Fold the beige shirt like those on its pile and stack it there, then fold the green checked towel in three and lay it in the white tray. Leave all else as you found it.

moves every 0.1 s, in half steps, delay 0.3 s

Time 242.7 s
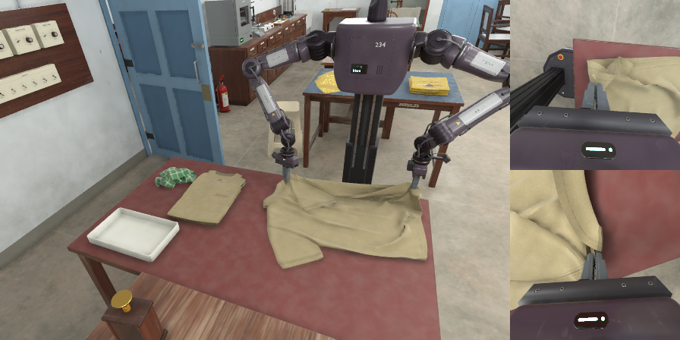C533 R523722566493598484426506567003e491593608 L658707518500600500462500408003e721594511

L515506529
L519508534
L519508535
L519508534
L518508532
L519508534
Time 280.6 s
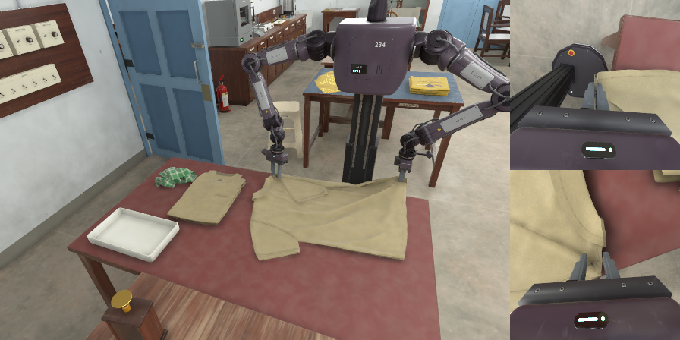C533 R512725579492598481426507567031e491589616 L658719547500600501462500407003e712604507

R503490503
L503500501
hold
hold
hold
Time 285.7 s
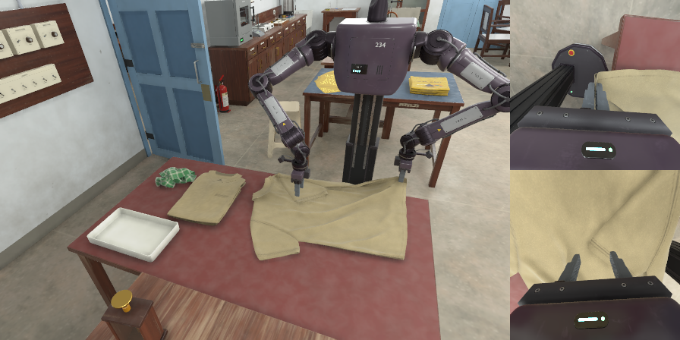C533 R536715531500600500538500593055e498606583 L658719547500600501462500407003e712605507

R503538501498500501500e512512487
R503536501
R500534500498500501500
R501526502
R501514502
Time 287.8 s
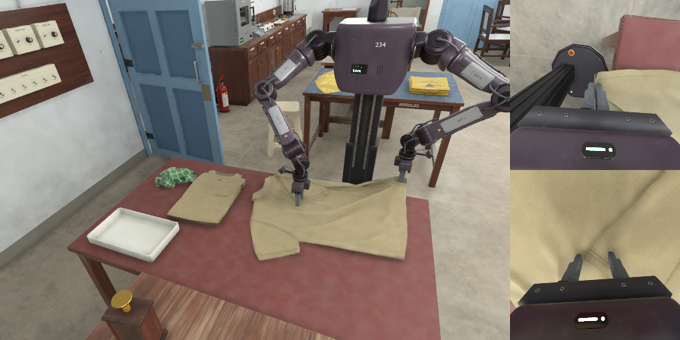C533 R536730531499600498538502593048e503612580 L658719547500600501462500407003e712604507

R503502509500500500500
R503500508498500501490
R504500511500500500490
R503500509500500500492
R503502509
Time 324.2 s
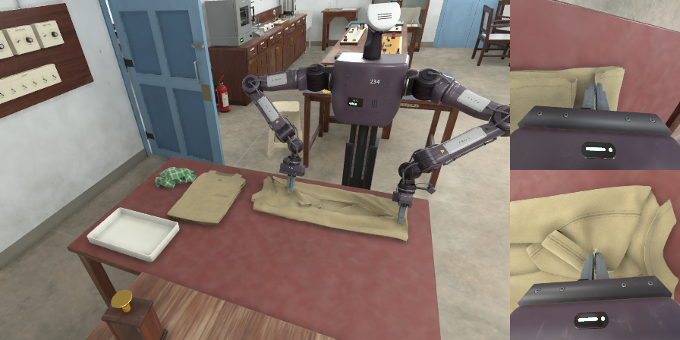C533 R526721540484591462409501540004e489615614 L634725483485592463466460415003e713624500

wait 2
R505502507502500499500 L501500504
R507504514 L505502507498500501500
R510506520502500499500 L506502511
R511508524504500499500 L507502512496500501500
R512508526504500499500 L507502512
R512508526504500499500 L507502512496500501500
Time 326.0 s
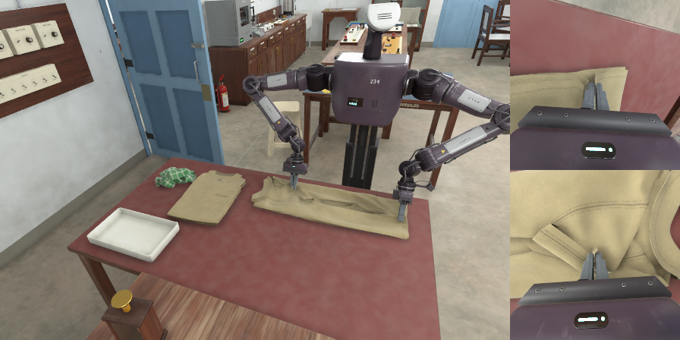C533 R531726551487594469409501540004e489616616 L636727488484590459466456417003e716624503

R501500502500500500509 L501500502500500500511
R501502502500500500522 L501502502501500502523
R501504502
L501502502
hold
R501496504500500500510 L501496504498500501515
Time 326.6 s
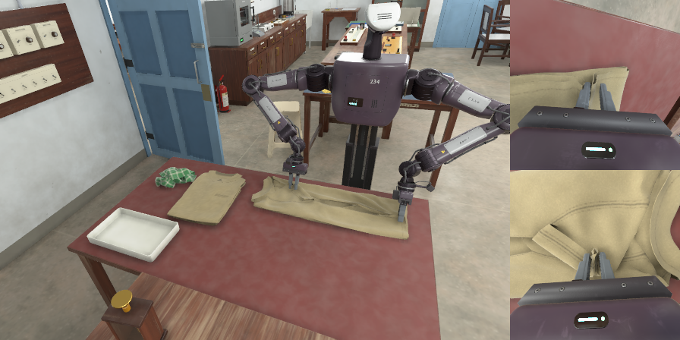C533 R531726551487594469409501540018e489616616 L636727488483590460467456417014e716624503

R503474509 L505474509
R507452512498500501504 L508452516e514476510
R508442516 L510442520
R506444515 L509446518
R503466509 L506468511
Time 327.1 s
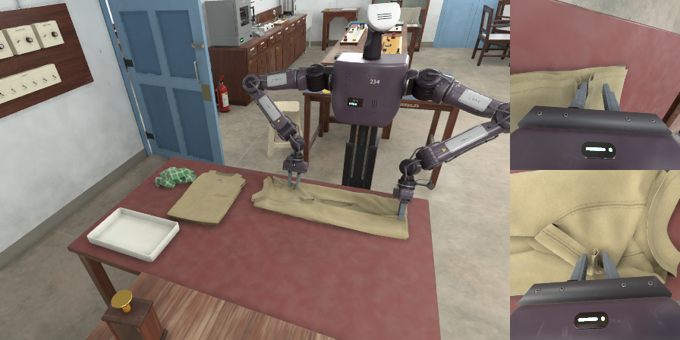C533 R531721552487594468408501540030e490614620 L637722490483590459467456417029e719621505

hold
hold
Re503504503
hold
hold
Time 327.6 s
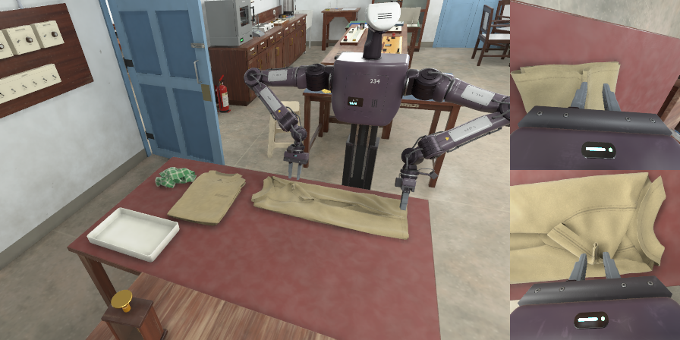C533 R532713554487594468408501540030e491611626 L638715492483590459467456417029e721618507

hold
Re503506503
hold
hold
hold
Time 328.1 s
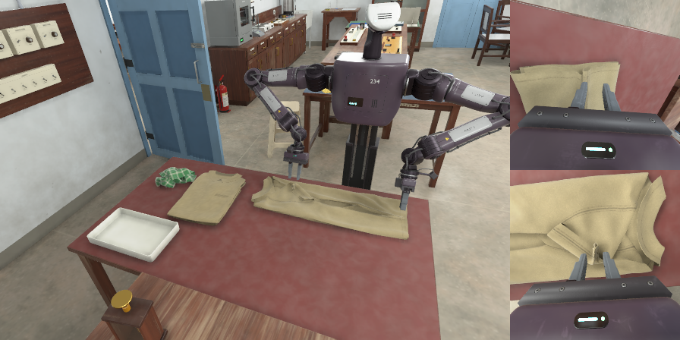C533 R532713554487594468408501540030e492612627 L638715493483590459467456417029e721619507

Re503502501
Re504506505
hold
hold
Re503508508
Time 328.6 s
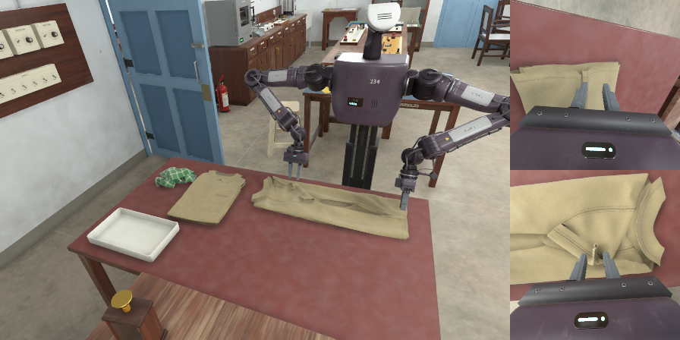C533 R532713554487594468408501540030e492612627 L638715492483590459467456417029e721618507

R501498502
hold
hold
Re505510507
hold
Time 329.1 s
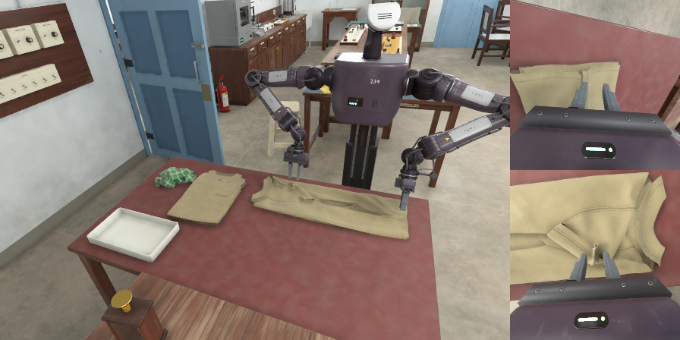C533 R532713554487594468408501540030e493613629 L638715492483590459467456417029e721618507

hold
Re505510509
hold
Re509516514
Re514522520
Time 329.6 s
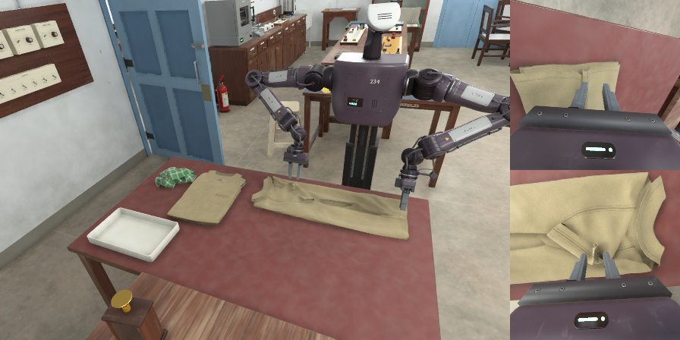C533 R532713554487594468408501540030e494615630 L638715492483590459467456417029e721618507

Re517524522
Re518528525
Re526536531
Re535546538
R501498502500500500510e543554542 L501498502499500498512
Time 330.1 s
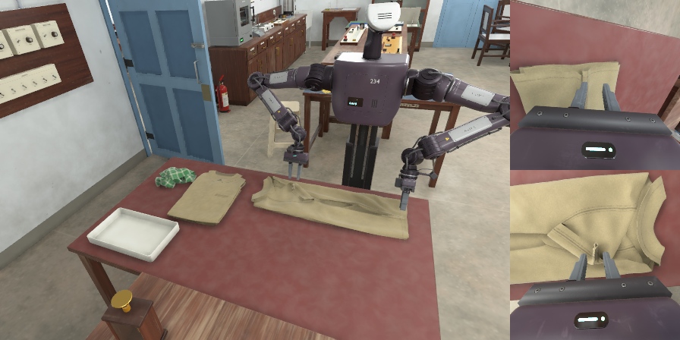C533 R532713554487594468408501540030e497620635 L638715493483590459467456417029e721619507

R501496504e532536529 L501494504
R501490504e512512508 L501490504500500500500
R501488504 L501488502
R501486502 L501488502
R501486502 L501486504
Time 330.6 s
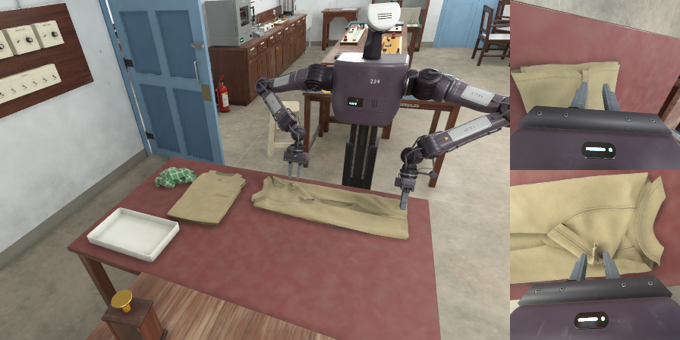C533 R532712554487594468408501540032e504629643 L638714493484590459466456417029e721618507

R501486504 L501486504
R502488506 L503486503
R501486504 L503488503
R501486502 L501488504
R501486502e502504499 L501486502
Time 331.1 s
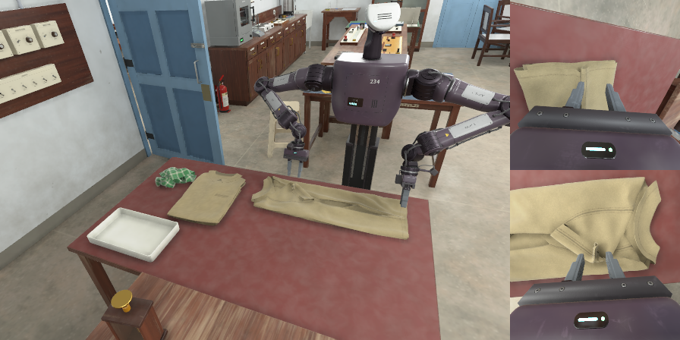C533 R532708555487594468408501540040e503627643 L638710493484590459466456417041e722617507

R498486501e541556523 L501486502
R497486503501502502500e591616539 L501488504
R502486506500500500500e625638526 L504488505
R506490504e600600506 L503490503
R505498502e543544495
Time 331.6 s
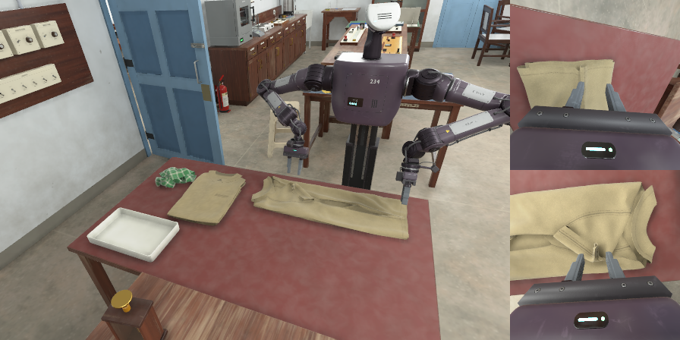C533 R532705555486594468409501541040e513639647 L638707493484590459466456417041e722616507

Re507512495
hold
hold
hold
hold
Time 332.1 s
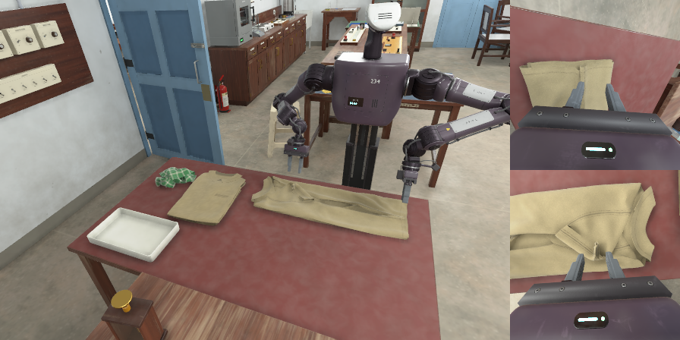C533 R532704555487594468408501540040e526653648 L638706493484590459466456417041e722616507

R502500506e517514500 L501498504
Re522516501
hold
hold
R501502502500500500491 L501500502
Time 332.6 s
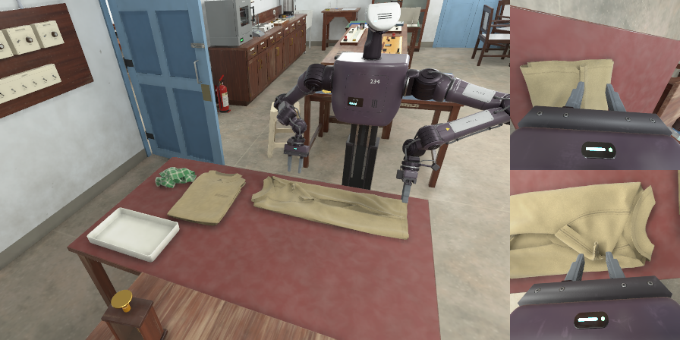C533 R533704555487594468408501540040e529654648 L638705494484590459466456417041e722616507

R508514497504502499500e472496481
R515528494509502495482e446494463
R515532494511502494500e445494454
R515534494509504495487e456496455
R517534494509504495500e461498453
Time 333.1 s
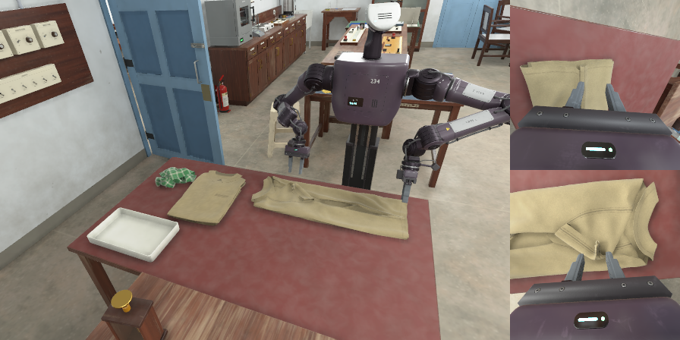C533 R535708554489596473409501541022e523654644 L638706494484590459466456417041e722616507

R518532496511504494494e462500450
R518532496511504494500e467500450
R516532496509502495500e474498458
R508530499e478488476
R501530502502500499500e482482496
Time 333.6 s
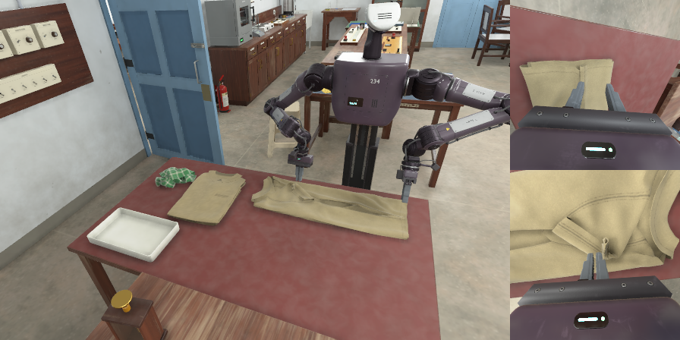C533 R539717552492598482411501545004e513653632 L638706494484590459466456417041e722616507

R498530505e491484505
R495528504
R484518508
R471508513
R465502515
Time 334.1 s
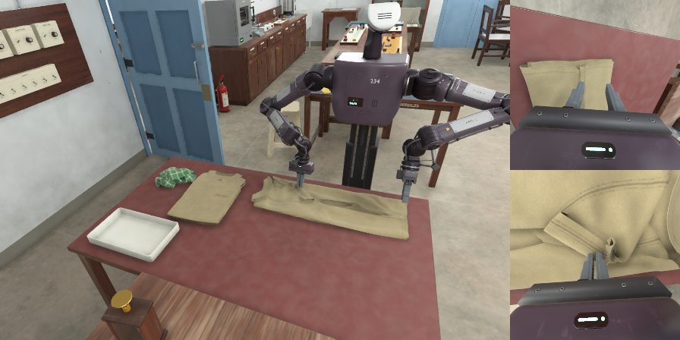C533 R539726552493599485411501545004e509650630 L638706494484590459466456417041e722616507

R465502515
R469502514
R471500513
R473500512
R474502512
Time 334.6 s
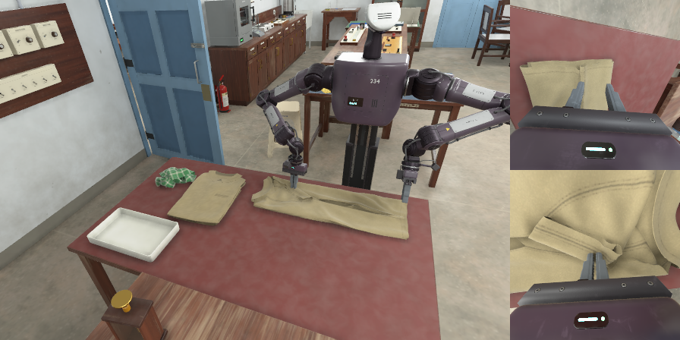C533 R530727556493599484411501545004e504640634 L638706494484590459466456417041e722616507

R474502512
R474498510500500500506
R481488501
R490476489502500499513
R492472484504500499500
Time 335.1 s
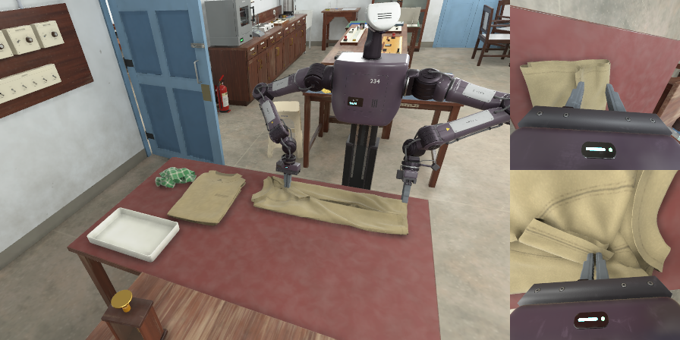C533 R523727558493599484411501545004e500631635 L638706494484590459466456417041e722616507

R492472484506500498519
R494472483
R494472483504500499507
R492472484506500498500e490512467
R494474485e486500469
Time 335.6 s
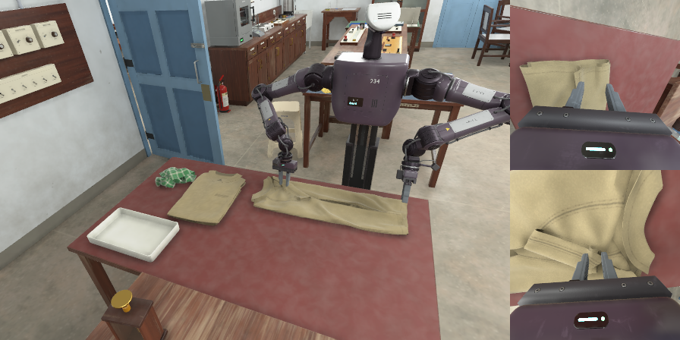C533 R520720554495599487411501545023e500634631 L638706494484590459466456417041e722616507

R495482491e494500479
R500494500502500499500e498504490
hold
hold
hold
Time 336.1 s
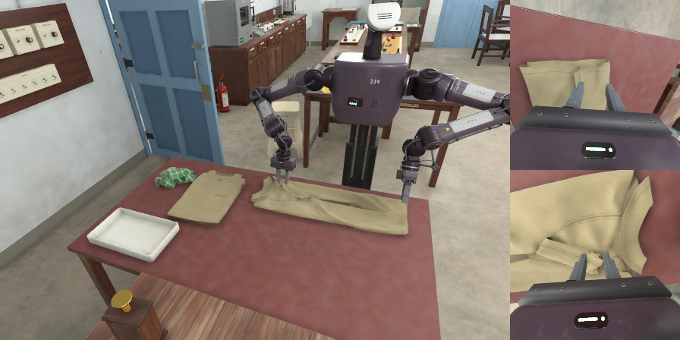C533 R518715550496599490411501545030e498635626 L638706494484590459466456417041e722616507

hold
R499498498
hold
R500500500
hold
hold
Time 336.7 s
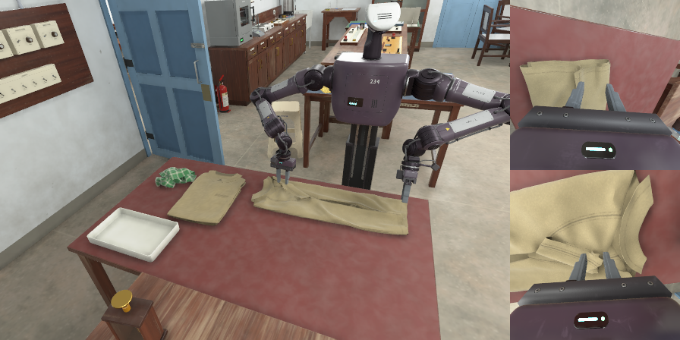C533 R518715550496599490411501545030e498636625 L638706494484590459466456417041e722616507

hold
R501494502 L501494502
R501480502e499484498 L501482502e500480500
R501466502e502466499 L501466502e500462500
R501462504e502462499 L503460501e499458498
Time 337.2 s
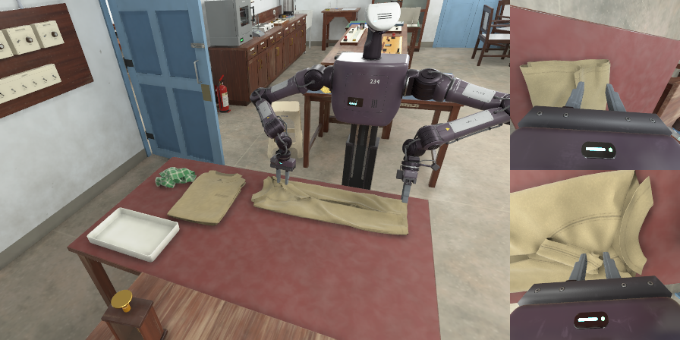C533 R518715550496599490411501545030e498636625 L638705494484590459466456417041e722616507

R501468504e499470498 L503468501e499466498
R501478502e499484498 L501480502e499480498
Re501496497
hold
hold
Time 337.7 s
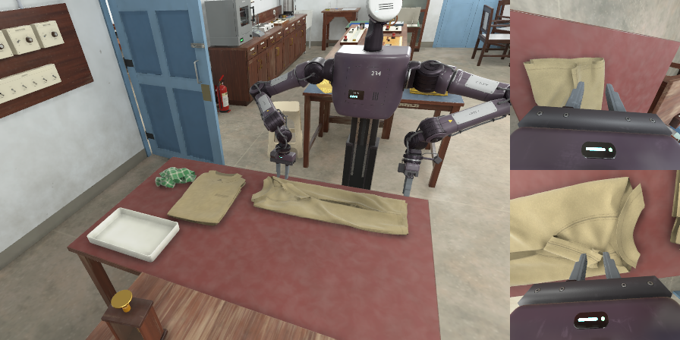C533 R518707550496599490411501545030e498627626 L638697494484590459466456417041e722607507

hold
B499500499
B491502494
B477504485
B463507475
B452509467
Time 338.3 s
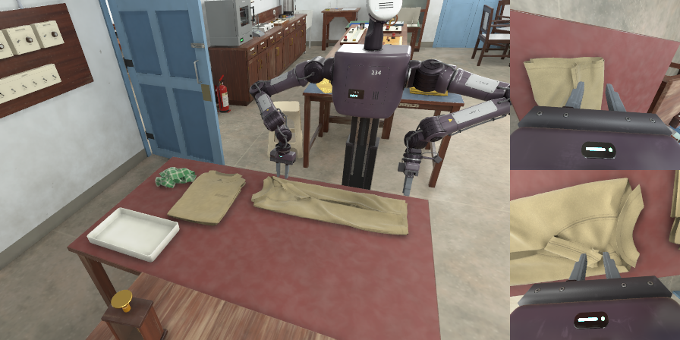C533 R518707551496599491411501545030e499627628 L638697494484590459466456417041e722607508

B446510463
B446510463
B450510466
B458508471
B471506479
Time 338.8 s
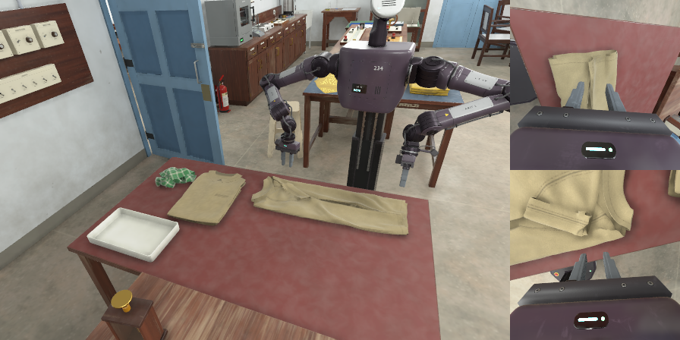C533 R529706583495599491416501555030e519626664 L641696514479590461457455421041e727607517

B486503489
B495503494
B495510490
B491521479
B485532468
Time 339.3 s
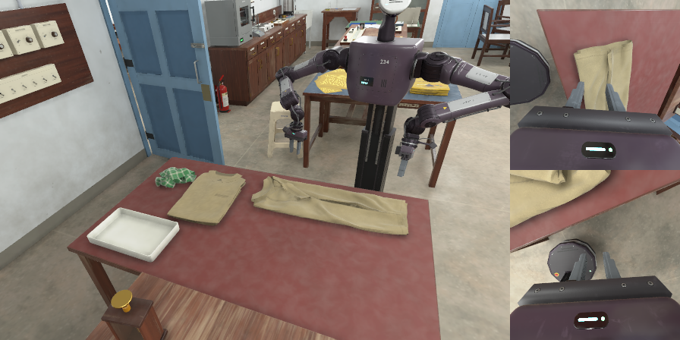C533 R539706604494599491421501562030e533627682 L645696526476589463451455425041e729607521

R517492505 B481542459
B477549452
B476554446
B475557443
B475558442
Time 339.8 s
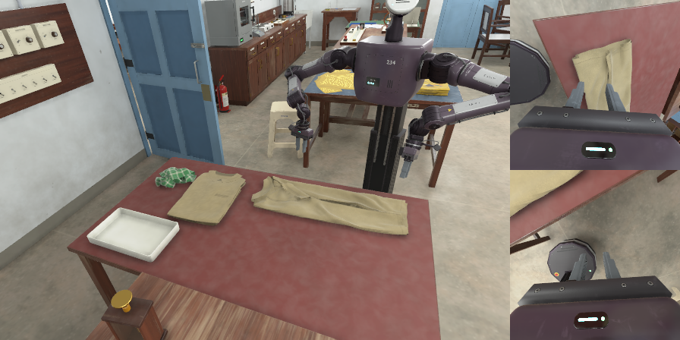C533 R557706614493599492430501571030e561627692 L651696522471590466441456432041e736607507

B475556443
B477553447
B479548452
B481541459
L498500501 B485532467
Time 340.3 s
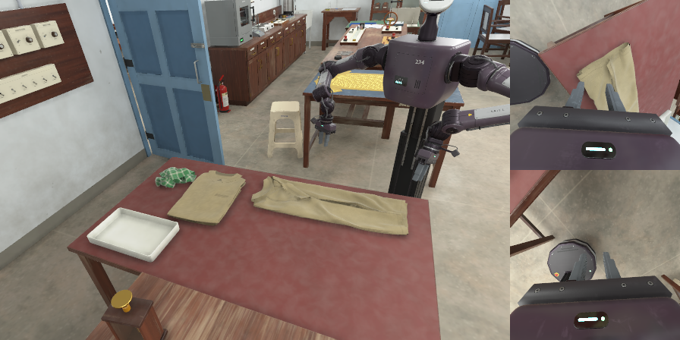C533 R586707624492599494446501584030e611627700 L660697515465590473429456445041e740607482

B490522477
B495512488
hold
hold
hold
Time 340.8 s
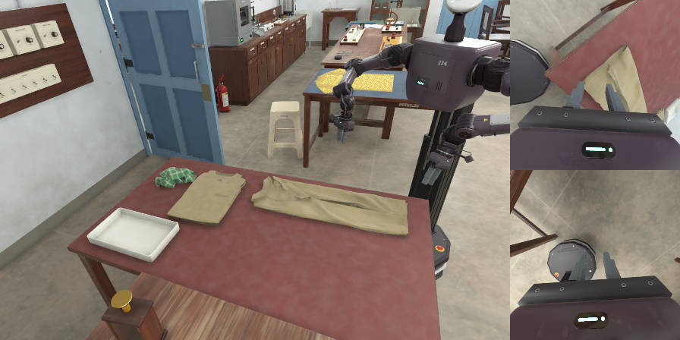C533 R606706627491599495457500590030e636627700 L666697509462590478423456455041e740607469

hold
hold
hold
hold
hold
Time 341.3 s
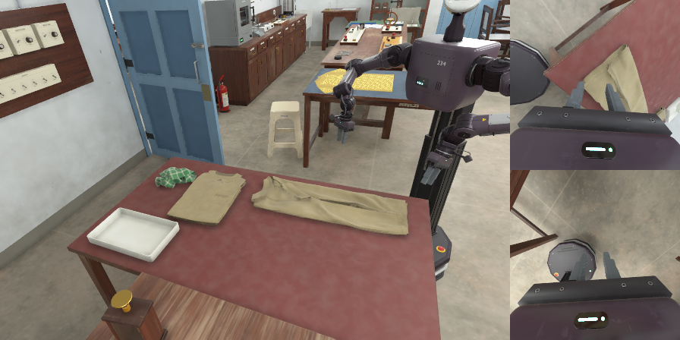C533 R605707628491599495457501590030e636627700 L665697510462590477422456455041e740607469

hold
hold
R510496471497512499500e486522480 L496500489500502496500
R519494437492524496503e473536461 L490502474500504489503
R520492427492528496500e466536453 L486502467501506487500
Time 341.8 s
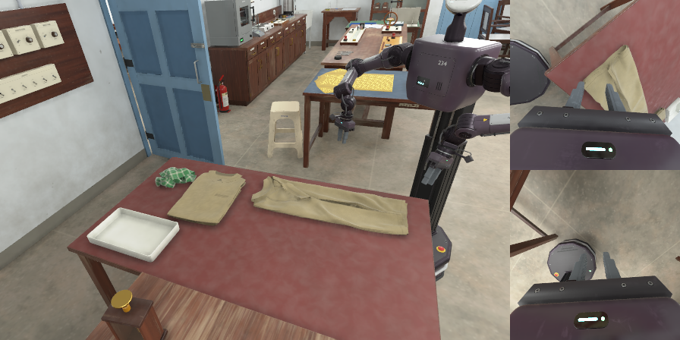C533 R605707628491599495457501590030e636627700 L666697510462590478422456455041e740607469

R520492428492528496505e461524453 L486502467504506488500
R520492428492528496500e455512453 L487502471502506489500
R521492430492528496507e453506449 L490500472501506487500
R521494430492530495500e457506448 L488500473501506487500
R521494430490530495500e464508447 L487500471502504489503
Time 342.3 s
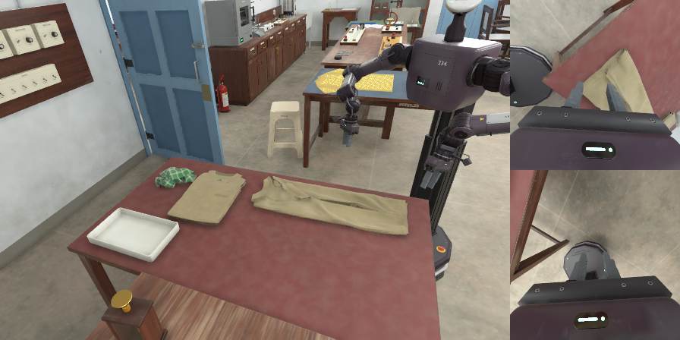C533 R610705611492599491479508597033e626634688 L662698502470593481417464458044e736606468

R521492430492528496500e464510443 L487502471502504489500
R521492430492528496504e466508438 L487500471500506489500
R520492428492528495500e469506439 L487500471500506489500
R519492429492528495500e469500439 L487500471501506487500
R519492431490528497500e470492436 L485500471501506487500
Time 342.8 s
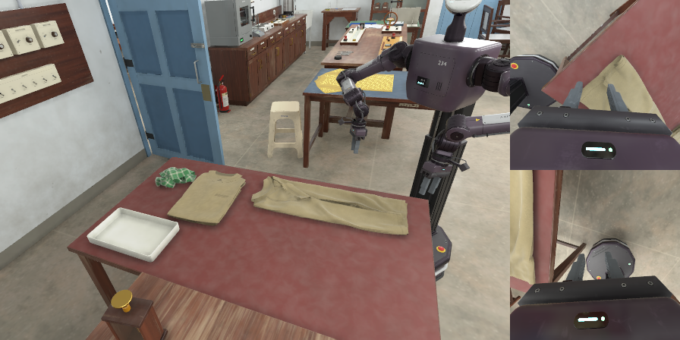C533 R616704591493599485507515599041e616636672 L658698494480597484411475462047e730606467

R519492431490528497504e471488434 L485500471502504489504
R519492431492528496500e472486431 L488500473502504489500
R520494433492530495500e476482430 L488500474500506489500
R522498443492530495500e483484442 L487504483500510494500
R520504456493530494500e489488453 L490508495500514496500
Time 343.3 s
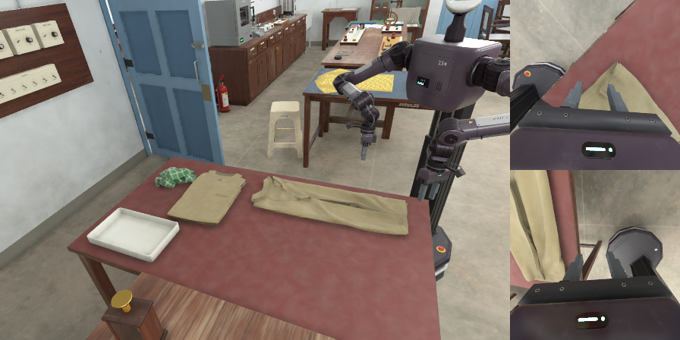C533 R621702571492597479534522592045e608634654 L654699485491599487407487466047e723605467

R520506463495530491500e492490456 L490508502501516497500
R522506462495530491503e495492457 L491508503502516499500
R520506463495530491500e497492456 L490508502502514499500
R520506463493530492504e499492458 L489508500501514497500
R520506463493530492500e505502462 L490508502503514497500
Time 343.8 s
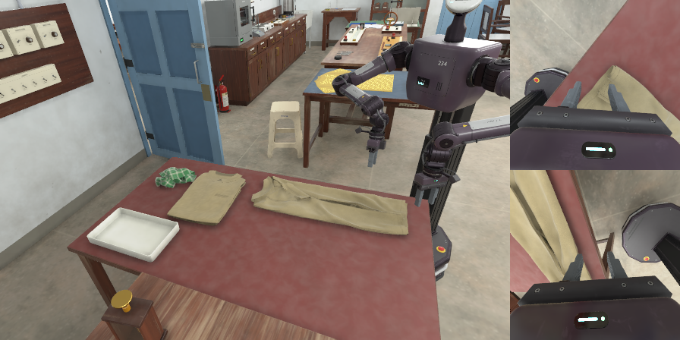C533 R626703556491597476560524576045e605631640 L650701482495599489403493478051e719606467

R520506461495530491505 L488508502504514499503
R520508463495530491500 L490508502502516499500
R520506463495530493506 L490508502502516499500
R520506463493530494500 L489508504501514497500
R520506463493530492500 L490508502501514497500
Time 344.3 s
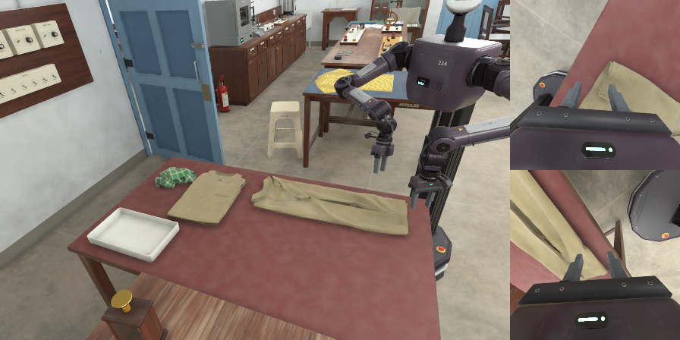C533 R631705545492596474581521554045e607632629 L647704481496600492400495491051e716607468

R520508463495530491500 L490508502502514499500
R520506461495530493500 L490508502502514499500
R520506461493530494500 L490508502501516497500
R520506463493530492503 L490508502501516497503
R519506465495530491500 L490508502502514499500
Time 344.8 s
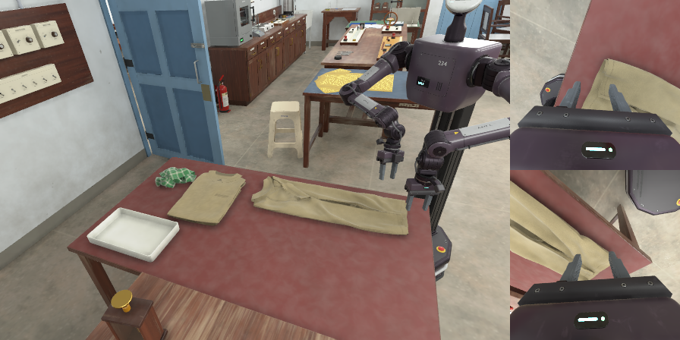C533 R637708532491595472596516524051e612637619 L644707481496600495400497507054e712608468

R518506463495530491504 L490508502502514499500
R520506461493530494500 L490508502503514497500
R520508463493530494500 L490508502503514497504
R520506463495530491500 L490508502502516499500
R520506463495530491500 L490508502502516499500
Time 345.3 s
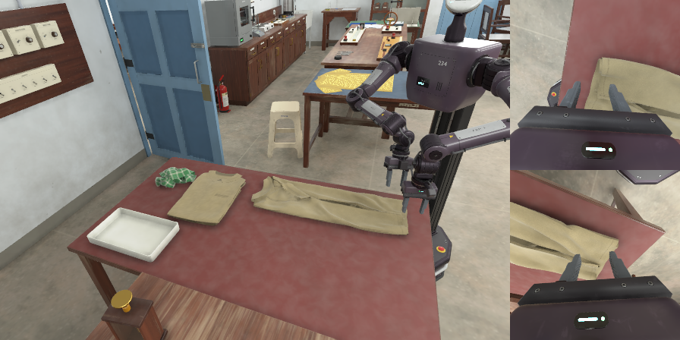C533 R642710522490595470599510497055e619642611 L641709481498600497402498520054e707609470

R520506463493530494500e526502467 L490508502501514497500
R517506466493528494503 L490506502501514497500
R510502481496516495500
R505498496
L501498504
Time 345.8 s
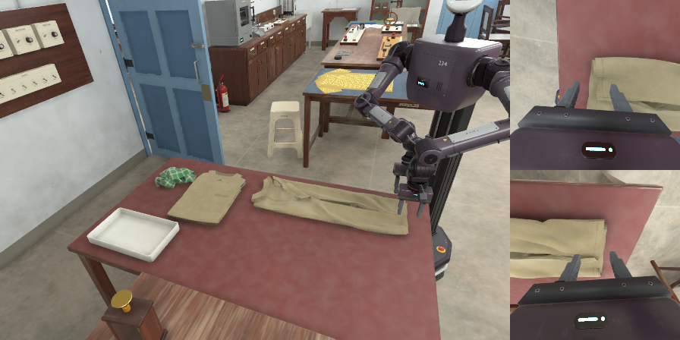C533 R648712511487594469595502468055e627644603 L638712481500600500406500534058e703610471

hold
hold
hold
hold
hold
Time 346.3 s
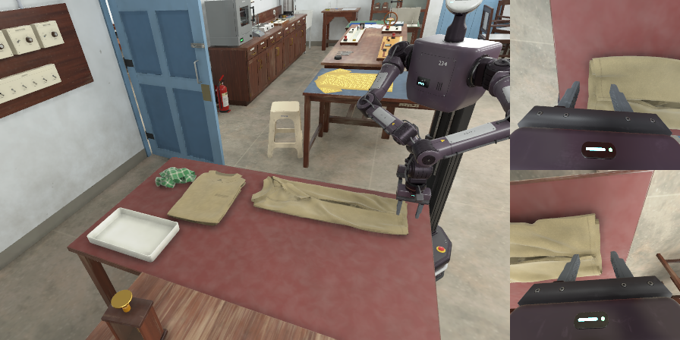C533 R648712509488594468593500464058e628644602 L637713481500600500407500536058e703610471

R500498504
L500498504
hold
R501498504 L501498502
hold
R501502504 L501500502
R502516506501500502500 L502518506501500502500
R501534508501502504500 L501536508501502504500
R501542508501502504500 L501544508501502504500
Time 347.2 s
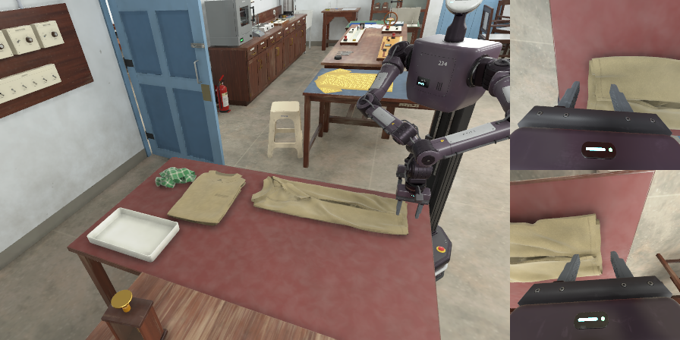C533 R648712509488594468593500464058e628644603 L637713481500600500407500536058e702610471

R503542508501500504500 L501544508502500506500
R503542508501500504500 L501544508502500506500
R503540508500500504500 L503542508500500504500
R502528506 L502530506
R501516504 L501516504
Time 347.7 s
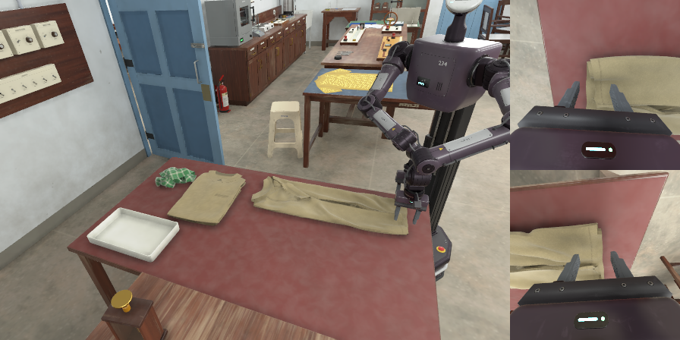C533 R648723511484594470593504463058e630646603 L637724482497600502407496537058e702616472

R501512502 L501512502
R501510504 L501510502
R501504502 L501506502
hold
R501500502
